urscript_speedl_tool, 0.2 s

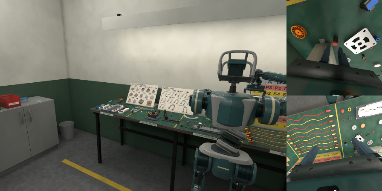R 874 303 1178, 0 100 0, -89 0 45, 110. L 842 537 1479, -14 97 20, -77 2 -64, 25. Base. Camera 611, 0 23 97, 100 -2 0

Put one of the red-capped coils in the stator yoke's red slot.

speedl(in_tool([0.000, 0.000, 0.000, 0.00, 0.00, 0.00]), a=5) # right
rq_move(0) # right
speedl(in_tool([0.017, 0.000, 0.071, 0.02, 0.01, 0.02]), a=5) # left
rq_move(197) # left
set_base([0.000, 0.000, 0.00])
